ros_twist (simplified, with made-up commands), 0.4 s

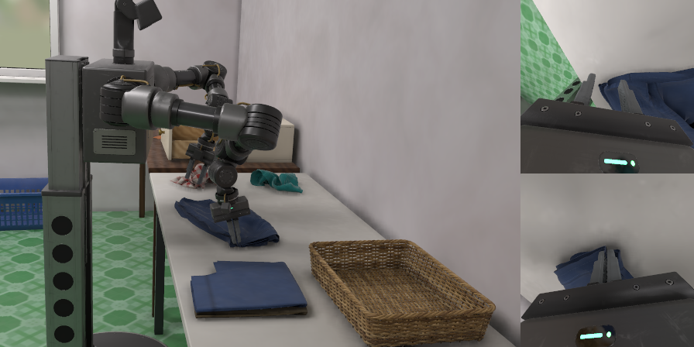R 405 -167 29, 24 2 -97, -97 -10 -24, 3. L 278 305 89, -30 -2 -95, 86 -45 -26, 42. Base. Camera 246 -1867 666, 12 96 -24, 99 -11 6

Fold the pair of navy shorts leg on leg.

right_twist: {linear: {x: 0.000, y: 0.000, z: 0.000}, angular: {x: 0.00, y: 0.00, z: 0.00}}
right_gripper: {position: 0.004}
left_twist: {linear: {x: 0.017, y: 0.013, z: -0.024}, angular: {x: -0.16, y: -0.21, z: -0.66}}
left_gripper: {position: 0.039}
cmd_vel: {linear: {x: 0.000, y: 0.000}, angular: {z: 0.000}}
